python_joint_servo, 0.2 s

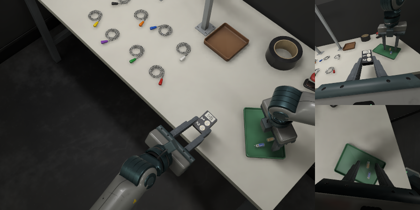R joints 12 92 -32 109 79 -77 139, 392 -635 18, -8 -14 -99, -88 48 0, 58. L joints 69 -14 -88 66 -92 24 -26, 548 -464 115, 2 -91 -40, -100 1 -7, 39. Torso joints 670. Camera 345 -110 1019, 33 -31 -89, -69 -73 -1
right.servo_j([0.214, 1.609, -0.556, 1.901, 1.381, -1.352, 2.434])
right.gripper.move(0.058)
left.servo_j([1.210, -0.252, -1.530, 1.148, -1.599, 0.413, -0.453])
left.gripper.move(0.039)
torso.move(0.670)

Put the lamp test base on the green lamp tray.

right.servo_j([0.220, 1.619, -0.551, 1.906, 1.394, -1.359, 2.431])
left.servo_j([1.210, -0.251, -1.530, 1.149, -1.600, 0.412, -0.453])
left.gripper.move(0.000)
